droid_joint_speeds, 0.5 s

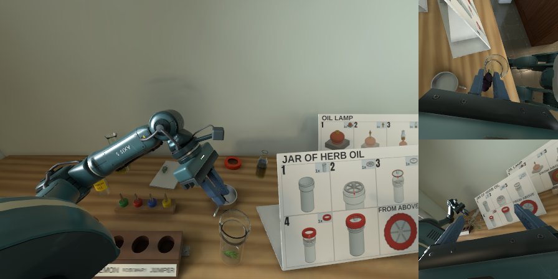R joints -10 44 61 111 -52 88 -19, 326 -410 309, 60 80 -7, 72 -57 -39, 110. L joints 41 58 -25 130 -79 85 -23, 351 152 193, 7 -63 -78, -99 -11 0, 21. Torso joints 346. Base. Head 30 30. Camera 108 45 499, 75 43 -50, 50 -87 0

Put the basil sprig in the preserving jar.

[0.00, 0.00, 0.00, 0.00, 0.00, 0.00, 0.00, 0.00, 0.10, -0.12, -0.09, 0.05, 0.01, 0.09, 0.02, 0.84, 0.000, 0.000, 0.000, 0.000, 0.00, 0.00]
